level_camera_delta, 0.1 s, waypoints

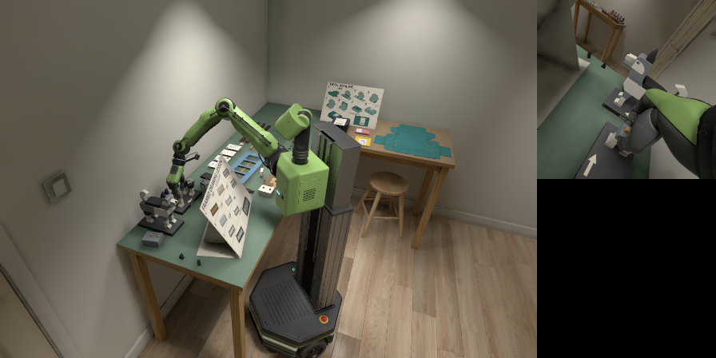R -418 973 1278, 4 100 -1, -33 0 -94, 10, tips 15 29 124, 15 63 126, 7 44 63, -10 42 56. Base. Camera 1072, 1 57 82, 100 -2 0

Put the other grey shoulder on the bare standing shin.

R500501500498500500490t501509498i502492497m500500500r500500501 B500500500
